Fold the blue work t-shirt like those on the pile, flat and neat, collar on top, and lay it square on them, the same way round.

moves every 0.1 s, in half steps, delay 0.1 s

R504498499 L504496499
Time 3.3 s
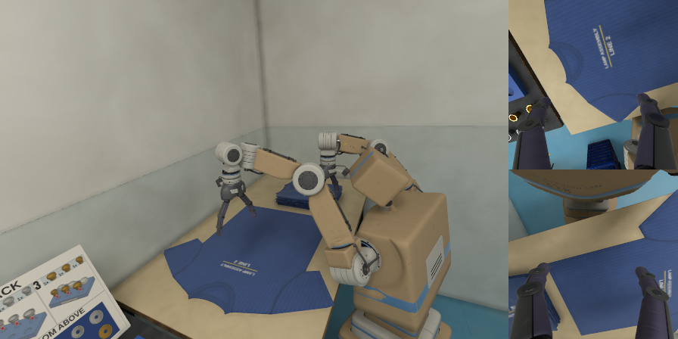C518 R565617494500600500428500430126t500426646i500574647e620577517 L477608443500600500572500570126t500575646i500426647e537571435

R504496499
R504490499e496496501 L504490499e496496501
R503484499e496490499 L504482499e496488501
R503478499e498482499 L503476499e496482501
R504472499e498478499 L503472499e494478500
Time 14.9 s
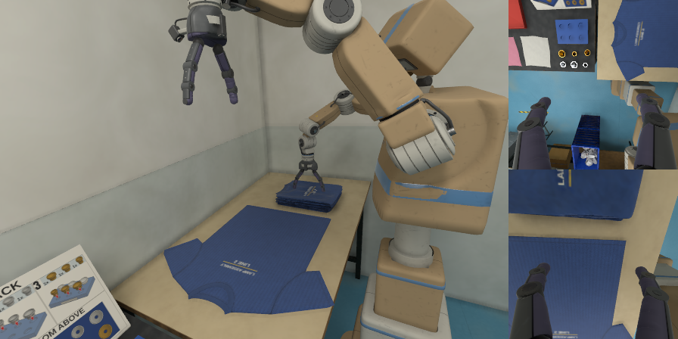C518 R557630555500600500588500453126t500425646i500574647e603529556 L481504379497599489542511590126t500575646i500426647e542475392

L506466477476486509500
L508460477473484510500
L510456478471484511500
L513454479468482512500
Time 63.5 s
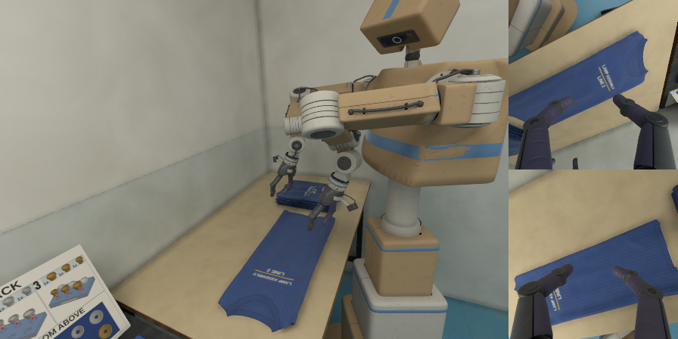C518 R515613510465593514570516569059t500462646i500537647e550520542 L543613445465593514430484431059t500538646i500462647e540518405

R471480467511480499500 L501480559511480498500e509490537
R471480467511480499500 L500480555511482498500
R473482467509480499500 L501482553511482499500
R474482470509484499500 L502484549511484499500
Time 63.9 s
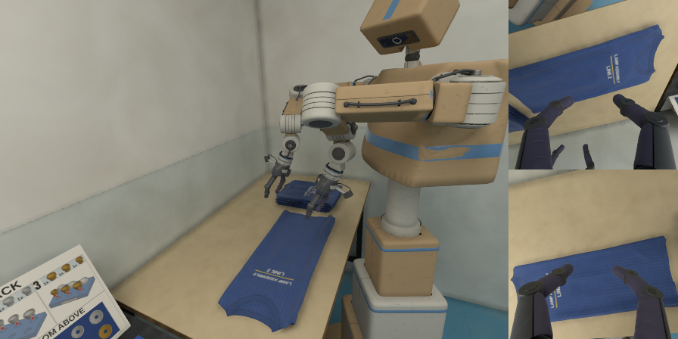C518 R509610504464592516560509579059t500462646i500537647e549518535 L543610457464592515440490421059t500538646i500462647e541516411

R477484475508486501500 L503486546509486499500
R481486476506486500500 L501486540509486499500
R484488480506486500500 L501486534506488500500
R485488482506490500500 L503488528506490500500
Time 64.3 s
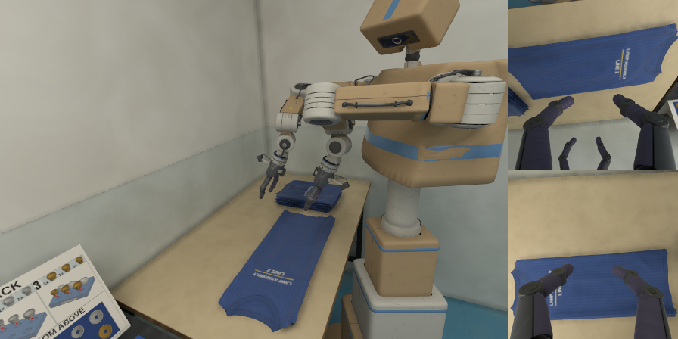C518 R503607498463591517551504586059t500462646i500537647e548516527 L543607467463591517450496414059t500538646i500462647e544516418

R488490485504492499500 L500490523506492500500
R493492489504494501500 L502492518504494501500e502512507
R496492492502496501500 L502494511502496501500e499516502
R498494495 L502496507502498501500e497514497
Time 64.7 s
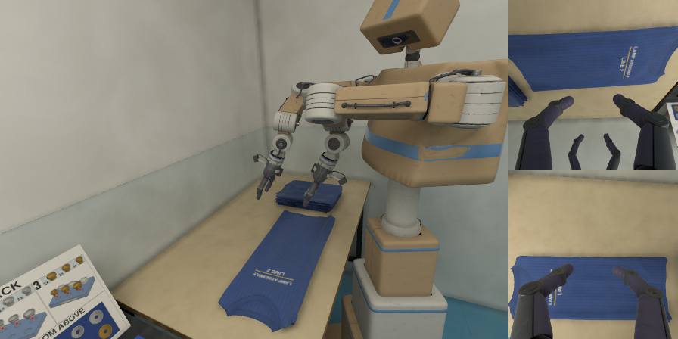C518 R500605495462591519545500590059t500462646i500537647e549515522 L543605473462591518456499410059t500538646i500462647e546518421

R501496498500498500500
R503496499
hold
hold
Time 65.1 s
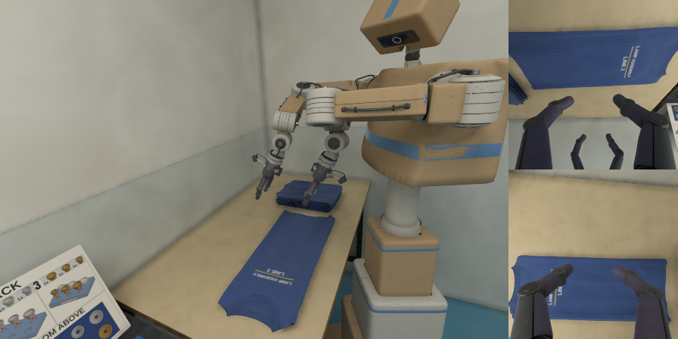C518 R499605494462591518544500590059t500462646i500537647e549515522 L543605474462591518456500410059t500538646i500462647e545519421

hold
hold
hold
R505498498
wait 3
R502500501 L503500499
R502510501e500518500 L503510499e495532490
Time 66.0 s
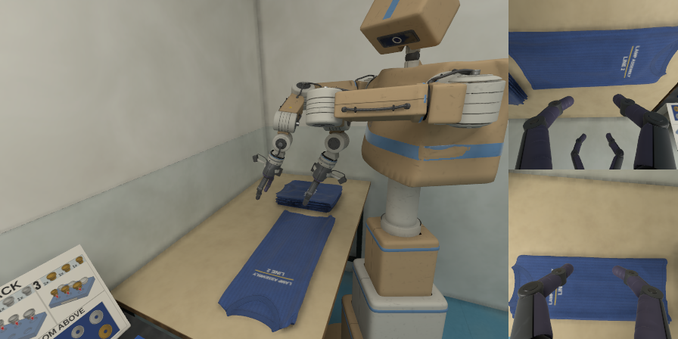C518 R500605494462591518544500590059t500462646i500537647e548516522 L542605474462591518456500410059t500538646i500462647e545519421

R503524499e500534500 L503526499e494556487
R503540499e500548500 L503540499e495564490
R503548499e500556500 L503548499e498566493
R504544501e500552500 L503546499e498562493
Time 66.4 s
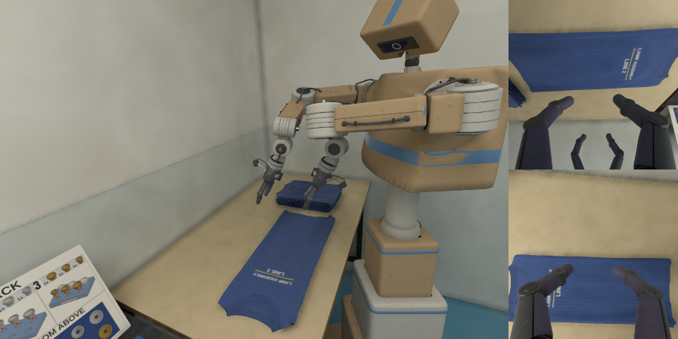C518 R500611494462591518544500590059t500462646i500537647e548522522 L542611474462591518456500410059t500538646i500462647e545529420

R504540499e500546500 L503540499e498554495
R503540499e501548498 L503540499e498552495
R503538499e500548500 L503540499e498550495
R503540499e500550500 L503542499e499548497
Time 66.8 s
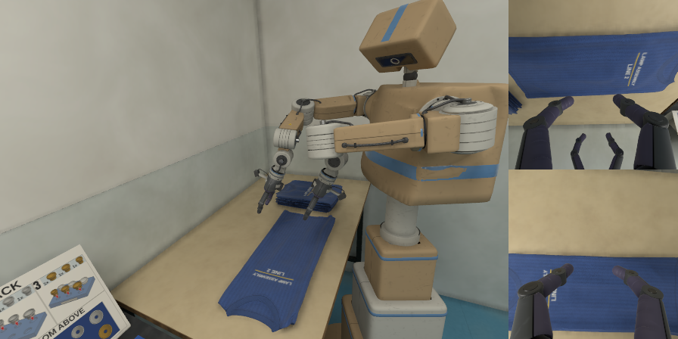C518 R500621494462591518544500590059t500462646i500537647e548533522 L542621474462591518456500410059t500538646i500462647e545541419

R503540499e500548500 L503540499e499544497
R504538499e500546500 L503536499e499540497
R502530501e500538500 L503530499e497534497
R502526501e500536500 L503526499e497532497
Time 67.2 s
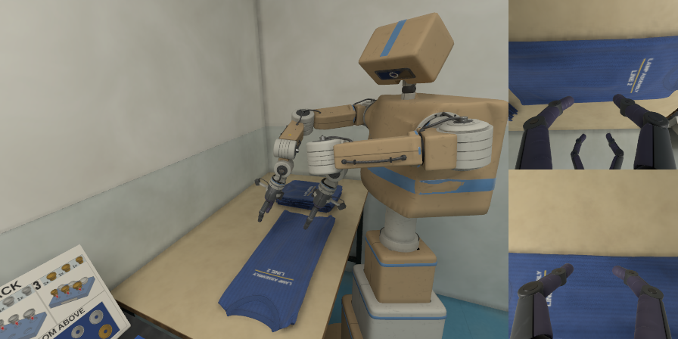C518 R500631494462591518544500590059t500462646i500537647e548543523 L542631474462591518456500410059t500538646i500462647e545551419

R503518499e499530502 L503518499e496526499
Re499516502
hold
hold
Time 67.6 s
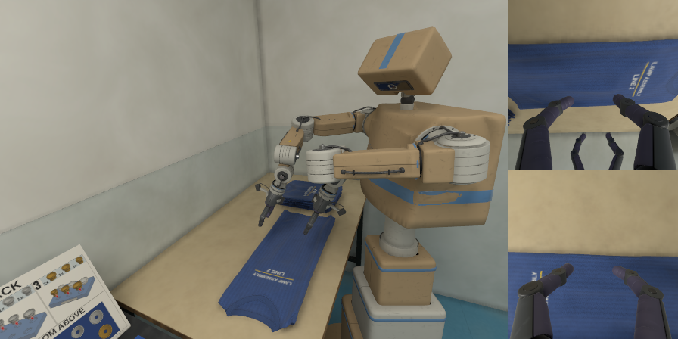C518 R500635494462591518544500590059t500462646i500537647e548548524 L542635474462591518456500410059t500538646i500462647e545556419

hold
hold
R504506499 L504506499
R507514498 L507516498e500500500
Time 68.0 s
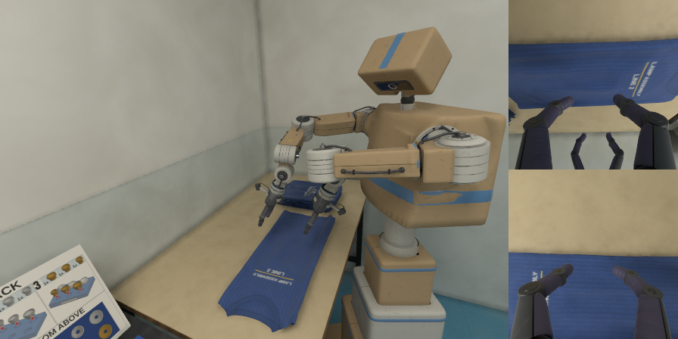C518 R500635494462591518544500590059t500462646i500537647e548548523 L542635474462591518456500410059t500538646i500462647e545556419

R505524498 L505526498e501496503
R503534499 L503532497e501498503
R504542499 L503540499e502514501
R504544499 L503544499e504528499
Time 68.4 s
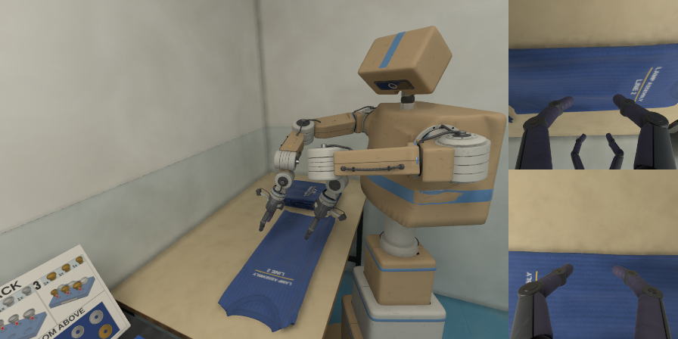C518 R500642494462591518544500590059t500462646i500537647e548552522 L543642474462591518456500410059t500538646i500462647e545556421

R503548499 L503548499
R503548499 L501548498e504544489
R503546499 L501546498e505550485
R503544499 L503544497
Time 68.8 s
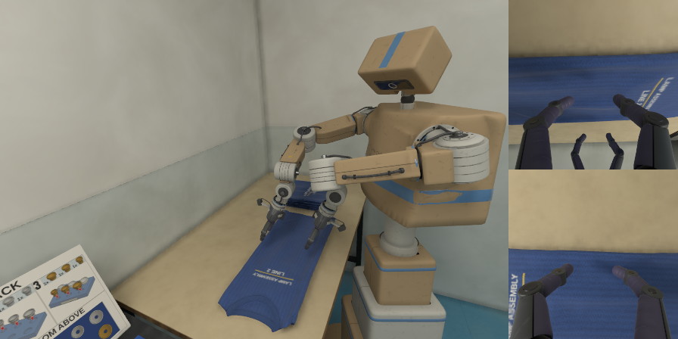C518 R500654494462591518544500590059t500462646i500537647e549561519 L543654474462591518456500410059t500538646i500462647e547566420

R503540499 L505542498
R502536501 L503536499e506534489
R504530501 L502530501e506534487
R504524499 L501524498e506528487
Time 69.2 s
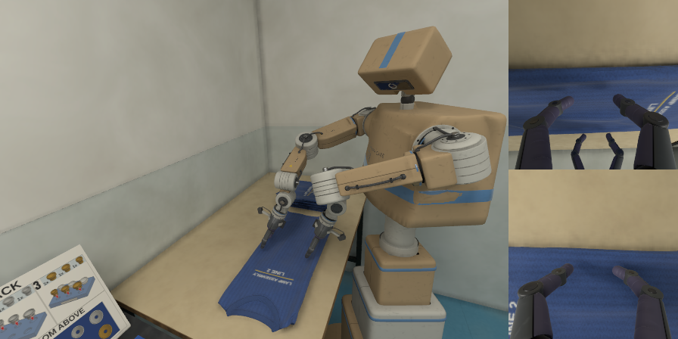C518 R500663494462591518544500590059t500462646i500537647e551566518 L543662474462591518456500410059t500538646i500462647e548572419

R503518499 L501520498e506522489
R503514499 L503516499e503518491
R503510499 L504510499
R503508499 L503506499
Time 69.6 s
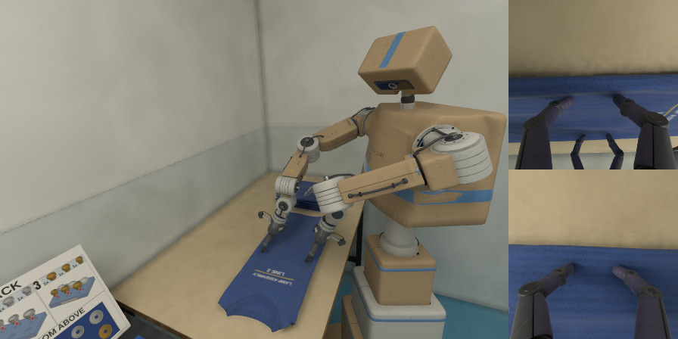C518 R500667494462591518544500590059t500462646i500537647e552570516 L543667473462591518456500410059t500538646i500462647e550577417

R504504501 L502504501
R504502501 L502504501
hold
Ri500501500
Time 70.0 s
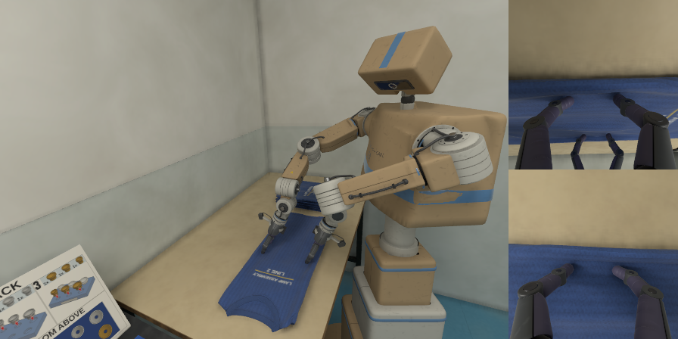C518 R500668494462591518544500590059t500461646i500537646e553571515 L543668474462591518456500410059t500539646i500463646e550578417

Li500499500
hold
R503500499t500505500i500496500 Lt500495500i500505500
R503502499i500495500 L503500499
R504502499t500505500 L503502499t500495500
Rt500505500 Lt500495500i500505500
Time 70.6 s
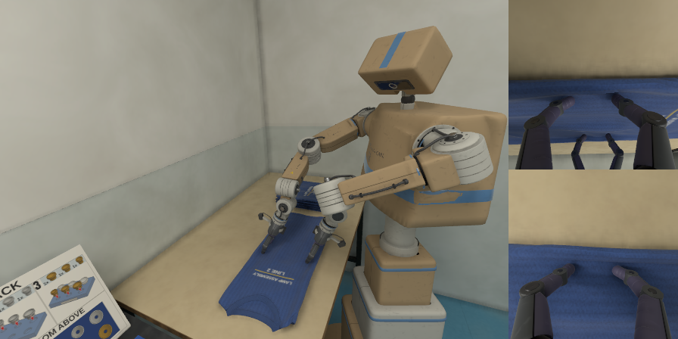C518 R500668494462591518544500590056t500464646i500537646e553571515 L543668474462591519456500410055t500536646i500464646e550578417

R504504501t500505500i500495500 L501502498t500495500
Rt500505500 Lt500495500i500505500
Rt500505500i500500501 Lt500495500i500505500
Rt500505500 Lt500495500
Rt500506500 Lt500495500i500505500
Rt500506500 Lt500494500i500500501
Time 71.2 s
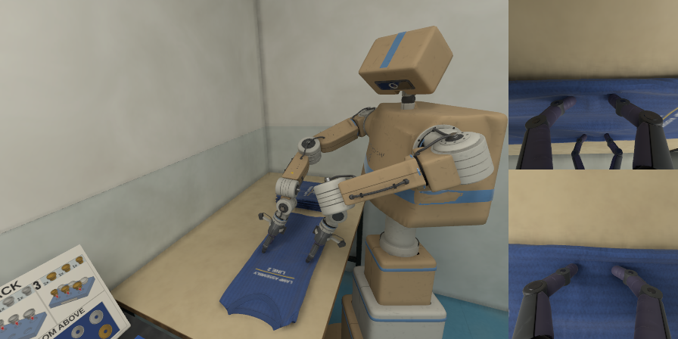C518 R500668494462591518544500590051t500469646i500536647e553571515 L543668474462591519456500410047t500530646i500466647e550578417

R504504501t500506500 Lt500494500i500499500
Rt500506500 Lt500494500
Rt500506500 Lt500494500
Rt500507500 Lt500494499
Rt500507499 Lt500493499
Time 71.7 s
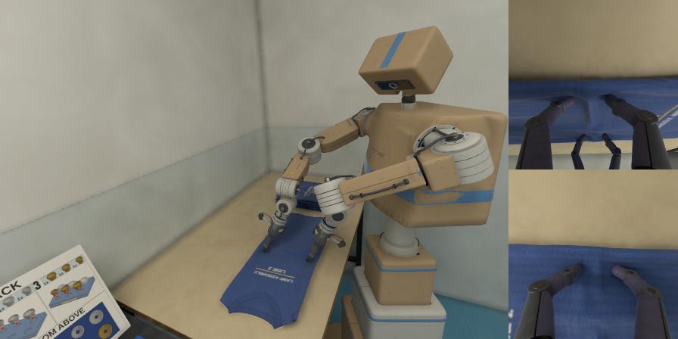C518 R500668494462591518544500590046t500475647i500537647e553571515 L543668473462591518456500410043t500524647i500465646e550578417

Rt500507499i500499500 Lt500493499
Rt500507499
Lt500495500
Rt500505500 Lt500495500
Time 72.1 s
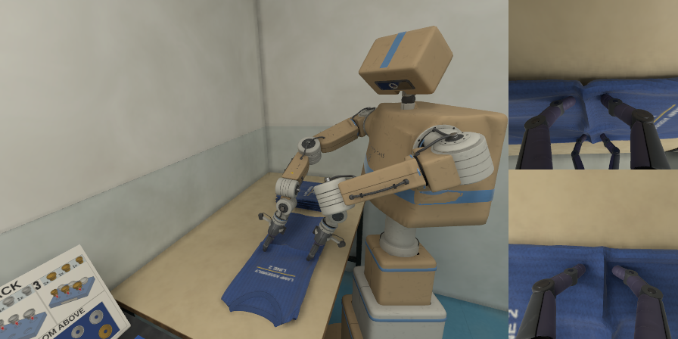C518 R500668494462591518544500590040t500481646i500537647e553571515 L543669473462591519456500410037t500519646i500465646e550578417

Rt500505500 Lt500495500
Rt500505500 Lt500495500
Rt500506500 Lt500495500
Rt500506500 Lt500494500
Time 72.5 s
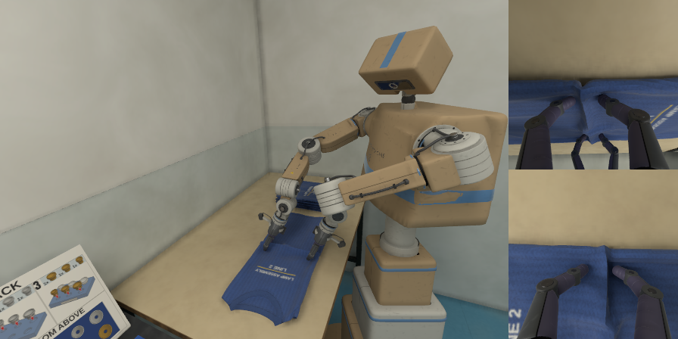C518 R500668494462591518544500590036t500485646i500537647e553571515 L543668473462591519456500410033t500515646i500465646e550578417

Rt500506500 Lt500494499
Rt500505498i500491499 Lt500494499
Rt500513493i500477495 Lt500494499
Rt500520488i500464489 Lt500495500
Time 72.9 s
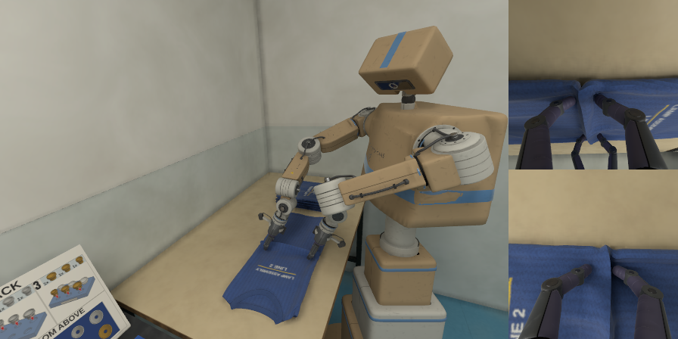C518 R500668494462591518543500590030t500490646i500537647e553571515 L543668473462591519456500410028t500510646i500465646e550578417

Rt500520489i500465488 Lt500495500
Rt500516492i500474490 Lt500495500
Lt500495500
Rt500516492i500474490 Lt500493496i500512498
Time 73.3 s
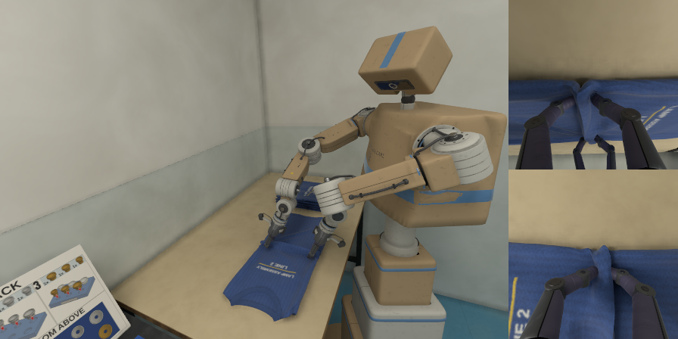C518 R500669494462591519544500590004t500500641i500521643e553571515 L543668473462591519456500410023t500505646i500465646e550578416

Lt500485491i500526493
Rt500516491i500473489 Lt500479486i500538487
Ri500472489 Lt500482489
Rt500516491
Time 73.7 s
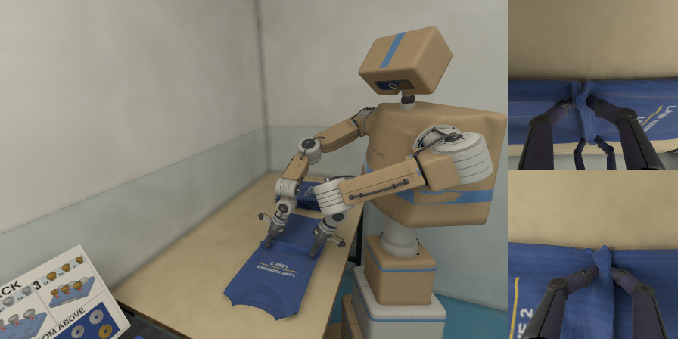C518 R500669494462591518544500590004t500502642i500522644e553571515 L543669474462591519456500410005t500497642i500475644e550579417

Rt500517490 Lt500483490i500529489
Ri500471488
hold
Lt500483489
Li500530488
R504500501
L503498499
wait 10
R502496501 L502496501
R502492501 L502492501
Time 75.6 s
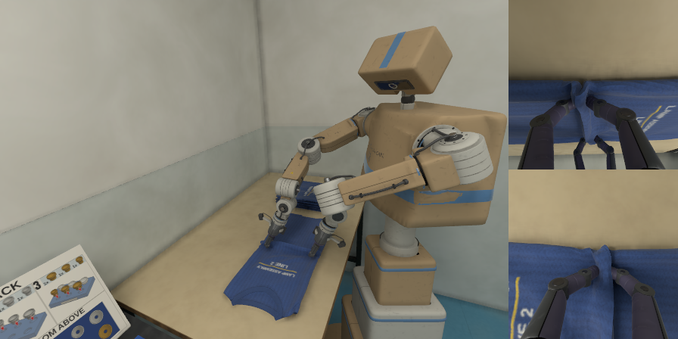C518 R500669494462591518544500590004t500502643i500522645e553571515 L543669473462591519456500410004t500496643i500475645e550579417

R502484501 L500484500
R502476501t500518489i500470487 L501476498
R502470501 L502470501
R502464501 L500464500
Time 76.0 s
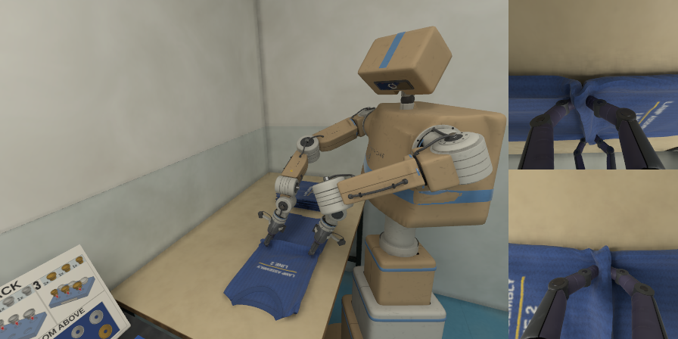C518 R500666494462591518544500590004t500502643i500522645e552569516 L543666474462591519456500410004t500496643i500475645e549577416

R501458503 L500458500
R501456503 L500456500
R502454501 L500454500
R500452500 L502454501
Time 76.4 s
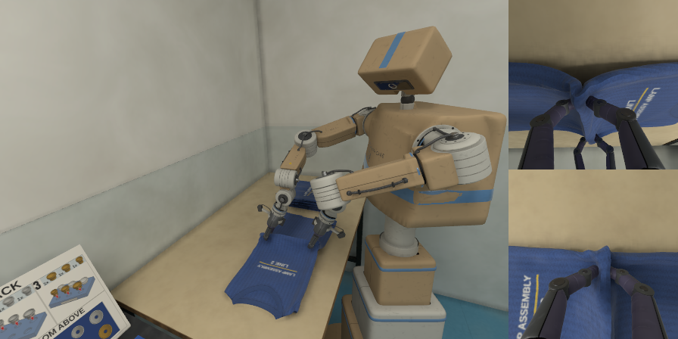C518 R500658494462591518543500590003t500502643i500522645e550563519 L542658474462591519456500410004t500496643i500475645e548573417

R500452500 L502454501e490460509
R502454501 L500454500e490448511
R501458503 L500458500e492446512
R500462500 L502462501e494450511
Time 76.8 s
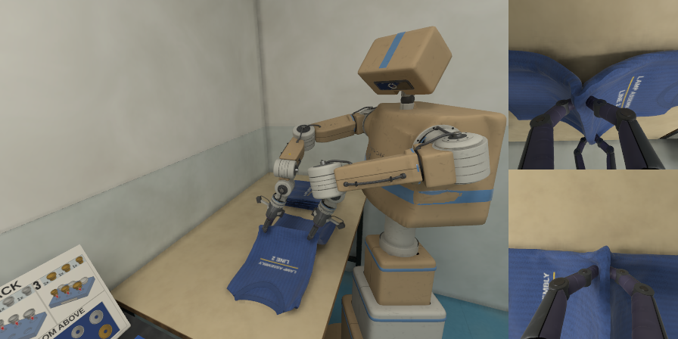C518 R499647495462591518544500590003t500502643i500522645e548555522 L542647474462591519456500410004t500496643i500475645e546562419

R503468499 L502468501e496460507
R502474501 L501474498e499472504
R502482501 L501482498e497476501
R503486499 L503488499e499482502
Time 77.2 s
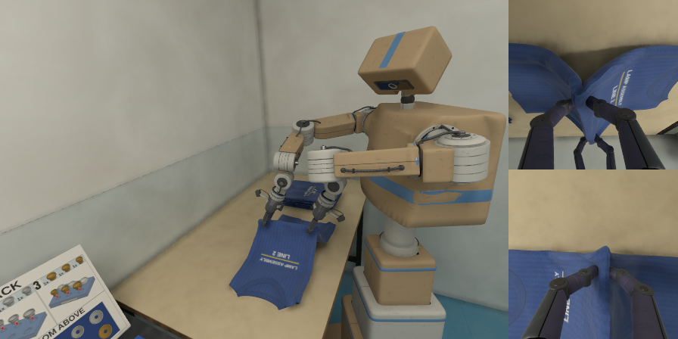C518 R499642495462591518543500590003t500502643i500522645e548553523 L542641474462591518456500410004t500496643i500475645e545556420

R503492499 Le498490499
L503496499
hold
hold
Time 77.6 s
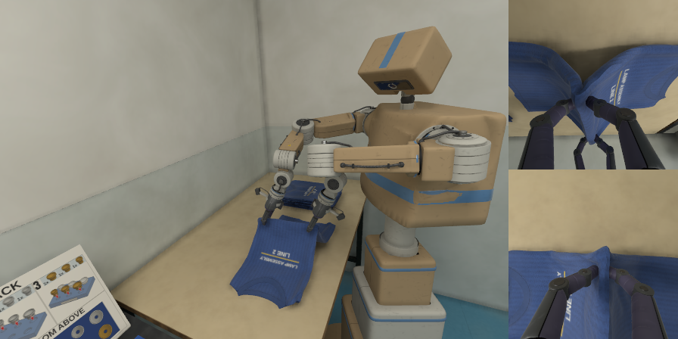C518 R499640495462591518544500590003t500502643i500522645e548552523 L542640474462591518456500410004t500496643i500475645e545553421

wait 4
R503494499 L503494499
R503484499e501492498 L503484499e497504490
R503468499e501476498 L503470499e498500487
R502454501e501464498 L503456499e499486489
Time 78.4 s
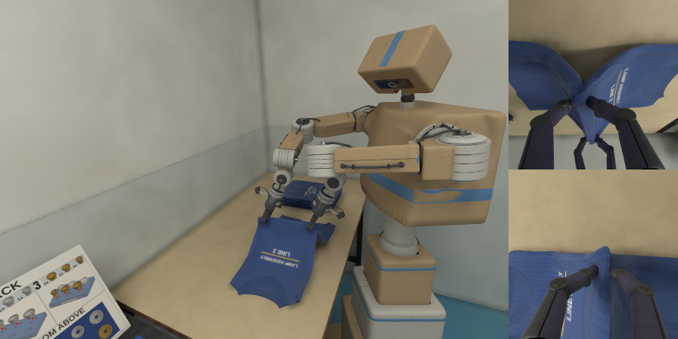C518 R499637495462591518544500590003t500502643i500522645e548549523 L542637474462591518456500410004t500496643i500475645e545553420

R502446501e500458500 L503446499e499476491
R503452499e500462500 L503452499e499476491
R503454499e501462498 L503456499e500474494
R504458501e501464498 L503458499e500474494
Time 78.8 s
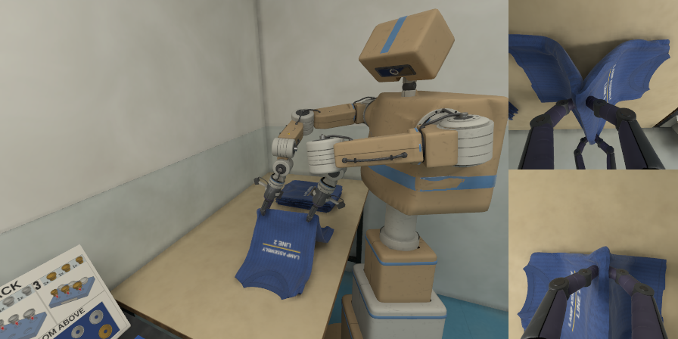C518 R499628495462591518544500590003t500502643i500522645e548542523 L542628474462591518456500410004t500496643i500475645e545549419

R504458501e501464498 L503460499e500474494
R503456499e501464496 L503458499e500468494
R503456499e501462496 L503456499e499464496
R503464499e501466496 L503462499e499466496
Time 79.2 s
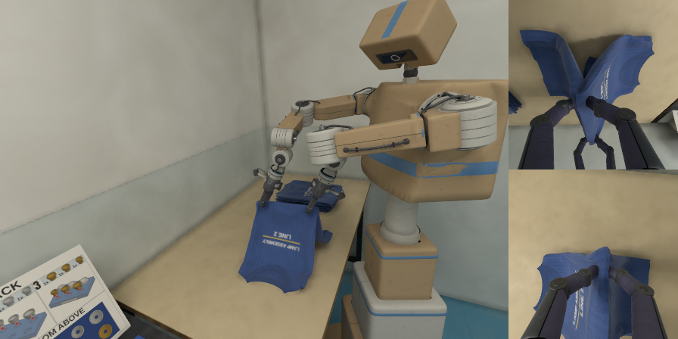C518 R499619495462591518544500590003t500502643i500522645e548533523 L542619474462591518456500410004t500496643i500475645e545543418

R503476499e501480496 L503476499e499476496
R504490499
hold
hold
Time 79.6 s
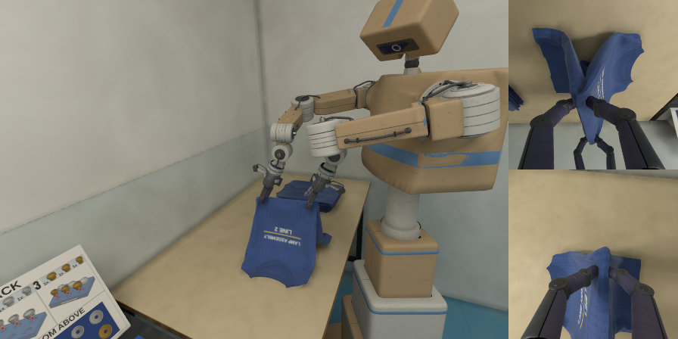C518 R499615495462591518544500590003t500502643i500522645e549528523 L542615474462591518456500410004t500496643i500475645e546538418

hold
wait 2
R503494499 L503494499
R503490499 L503490499e496484499
R502486501 L503488499e496476501
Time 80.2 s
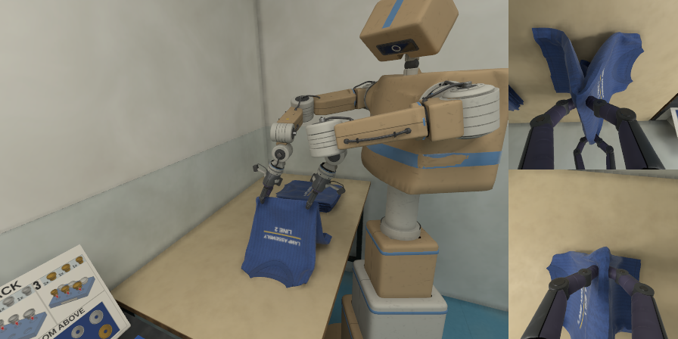C518 R499615495462591518544500590003t500502643i500522645e549528523 L542615474462591518456500410004t500496643i500475645e546538418

R502484501 L503486499e499476504
R502482501 L502482501e496474501
R502478501e499482496 L502478501e497476501
R500474500e499476496 L500474500e496474499
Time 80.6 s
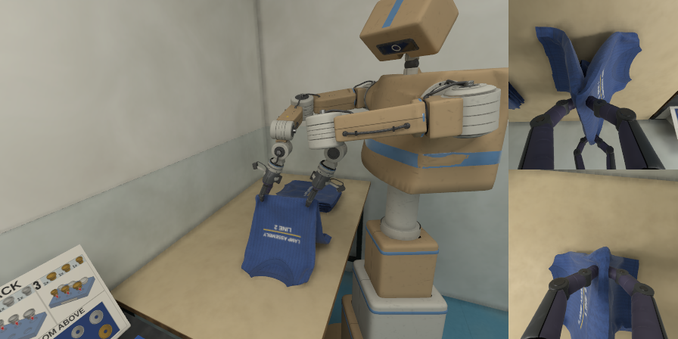C518 R499612495462591518544500590003t500502643i500522645e548525524 L541612475462591518456500410004t500496643i500475645e545531419

R500472500e499476496 L500472500e494466498
R499468502e500472494 L500470500e499458502
R499466502e502468494 L499466502e497458501
R499464502e501470496 L497462501e502454501
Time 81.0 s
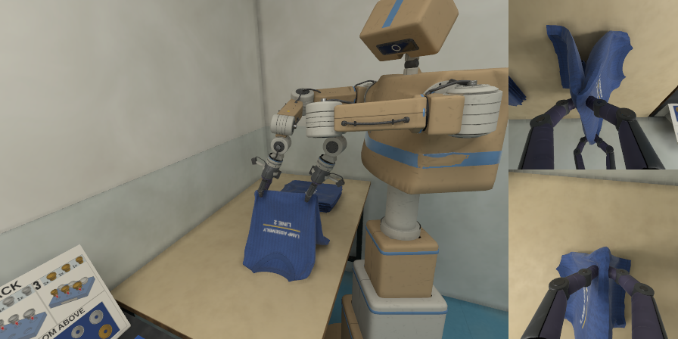C518 R498607495462591518544500590003t500502643i500522645e548521524 L541607475462591518456500410004t500496643i500475645e545525420

R499460504 L497460501e503448499
R499458504 L497460503e504452499
R497458503e506466496 L496458505e503460497
R494458504 L496458505e504464495
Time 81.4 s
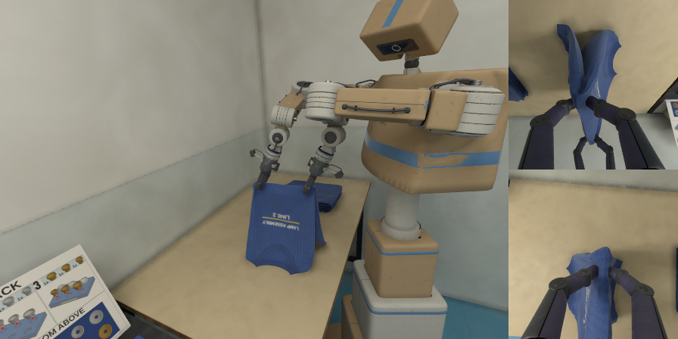C518 R497598496462591518544500590003t500502644i500522645e549512524 L540598476462591518456500410004t500496643i500475645e546512421

R497458503 L495460502e504462493
R496456505500502500500e505470498 L493456502500502500500e507456492
R497458508500504500500e509464492 L493456502500504500500e506454487
R497458509502506501500e510464489 L492456499500506500500e504462482
